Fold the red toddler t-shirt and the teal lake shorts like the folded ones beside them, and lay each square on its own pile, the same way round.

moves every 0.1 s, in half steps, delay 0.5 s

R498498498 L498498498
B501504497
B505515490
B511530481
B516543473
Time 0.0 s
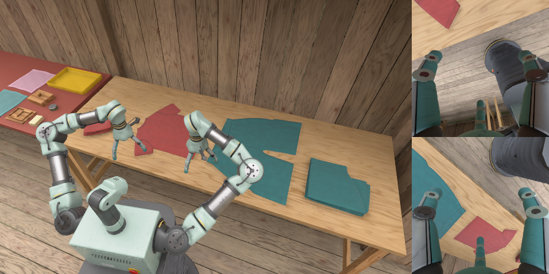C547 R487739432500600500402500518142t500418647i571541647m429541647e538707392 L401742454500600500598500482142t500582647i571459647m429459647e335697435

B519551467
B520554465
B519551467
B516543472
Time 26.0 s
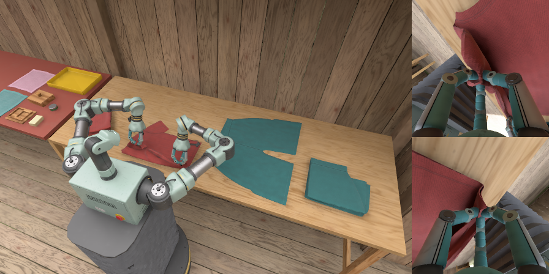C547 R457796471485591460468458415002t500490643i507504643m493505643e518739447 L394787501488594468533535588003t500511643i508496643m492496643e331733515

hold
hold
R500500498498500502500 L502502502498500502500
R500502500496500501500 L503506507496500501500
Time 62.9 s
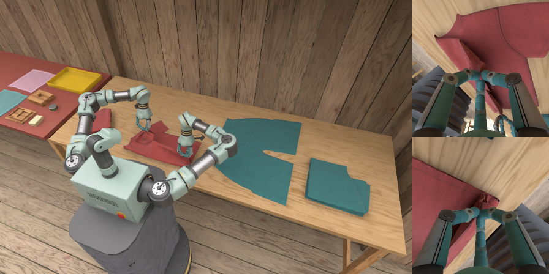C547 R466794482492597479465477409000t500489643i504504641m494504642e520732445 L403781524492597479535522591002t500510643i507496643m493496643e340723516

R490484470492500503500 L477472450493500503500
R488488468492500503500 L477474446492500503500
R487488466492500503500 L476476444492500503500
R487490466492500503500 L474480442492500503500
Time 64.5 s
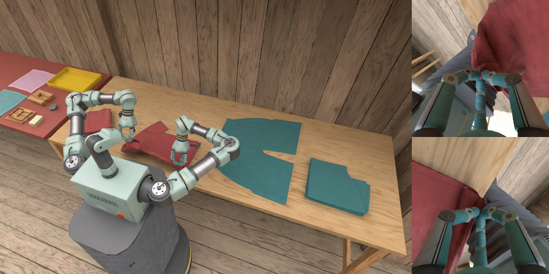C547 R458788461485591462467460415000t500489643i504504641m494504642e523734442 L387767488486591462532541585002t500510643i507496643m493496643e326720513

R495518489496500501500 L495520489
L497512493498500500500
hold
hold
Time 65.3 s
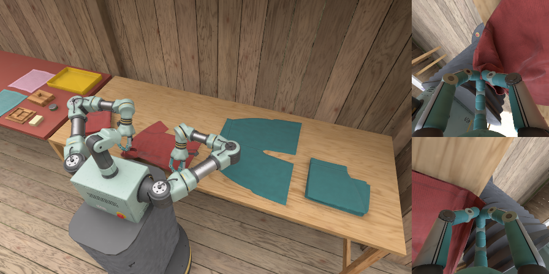C547 R456796454484589457468454417000t500489643i504504641m494504642e524741441 L384775479484589457532546583002t500510643i507496643m493496643e325727515

R501498504 L505498511
R505498509 L508500517
R506498513 L509500523
R506498515498500500500 L510502528
R506498517 L512504530500500502500
R506498517498500502500 L512506532
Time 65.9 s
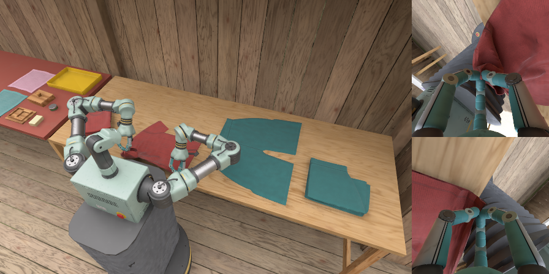C547 R456796454483589457468454417000t500489643i504504641m494504642e524741441 L384775480484589457532546583002t500510643i507496643m493496643e324728515

R506500517498500502500 L511506534
R506500517498500502500 L513510534498500500500
R506502517498500502500 L513516534
R506504517496500501500 L513524534496500501500
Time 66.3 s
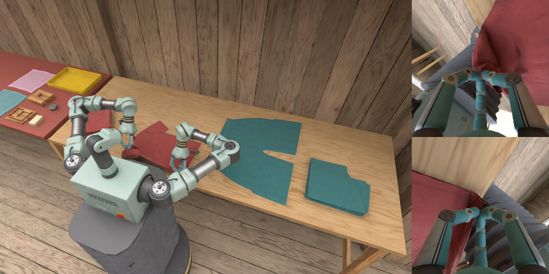C547 R457796457483588456468453417000t500489643i504504641m494504642e524740442 L386776485484589457532546583002t500510643i507496643m493496643e326727515

R506506515 L513528536
R506508515496500499500 L513534536498500502500
R506508515 L513538536498500502500
R504510515498500502500 L513540534
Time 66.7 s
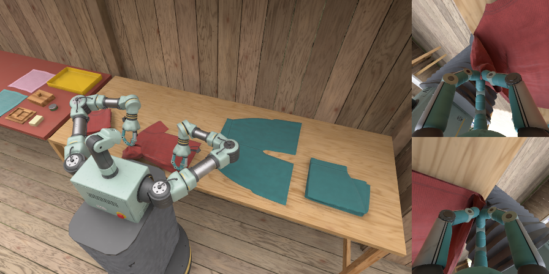C547 R458796461483588455469452418000t500489643i504504641m494504642e523740443 L389777491483588456531547582002t500510643i507496643m493496643e328727515

R504510515498500502500 L513538534498500502500
R504510515496500501500 L513536534496500501500
R504508515 L511534534
R504510513496500501500 L511534534496500501500
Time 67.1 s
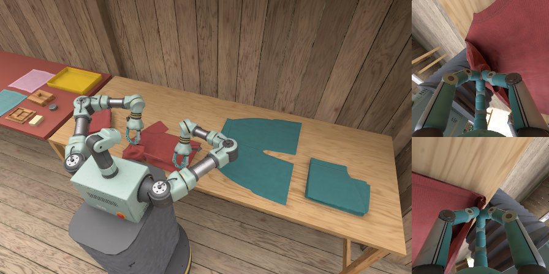C547 R459798464482586453469449420000t500489643i504504641m494504642e522740444 L391783498482587454531549581002t500510643i507496643m493496643e331729516

R506510513 L511532534
R506510513498500502500 L512534532496500501500
R504508513498500502500 L512532532496500501500
R503508510496500501500 L512532530496500501500
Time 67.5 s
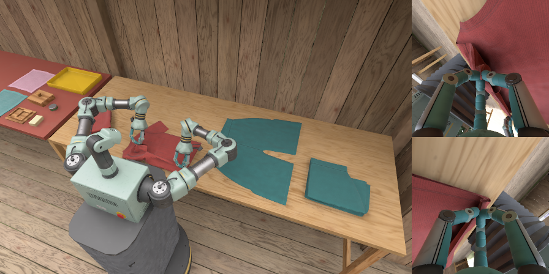C547 R460800467481585451470447421000t500489643i504504641m494504642e521741446 L394791505481585451530552580002t500510643i507496643m493496643e336732518

R503508510 L510528528
R503508508498500502500 L507524521498500502500
R501504506 L506516515
R500502502
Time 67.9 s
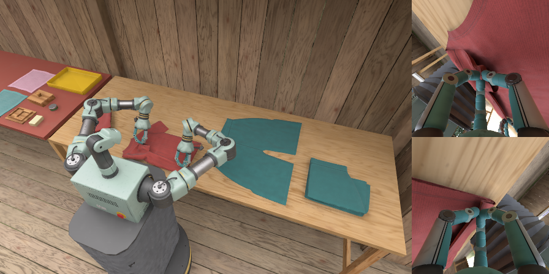C547 R461802470481584449470446422000t500489643i504504641m494504642e519742448 L396797511480584449529555578002t500510643i507496643m493496643e341735518

hold
L498498498
hold
hold
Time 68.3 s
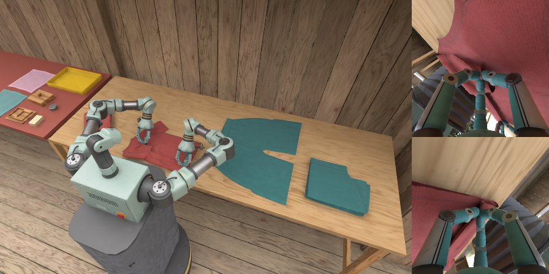C547 R462804472480582447471443423000t500489643i504504641m494504642e518743449 L398803517480582447529557577002t500510643i507496643m493496643e346738519

R500498502498500500500 L499500504498500500500
R501498504t500519488i480487484m521487483 L501500508i475514479
R501496504t500514493i486491491m515491490 L503498508t500486492i481511486m519510486
R501494504500500498500t500511495i490493494m511493493 L501496506500500498500t500498499i496502498m504502498
R502494502502500498500t500507497i495496497m507495496 L500494502502500498500t500507503i507496503m493495503
